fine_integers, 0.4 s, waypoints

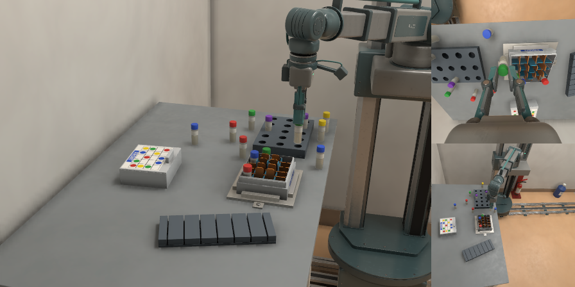R 639 -325 157, -1 0 -100, 100 -3 -1, 19. Base. Camera 1866 -237 635, -88 -22 -41, -24 97 0
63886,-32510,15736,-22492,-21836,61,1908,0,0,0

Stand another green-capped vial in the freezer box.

77952,-37443,15723,-22521,-21867,14,1423,2,0,0
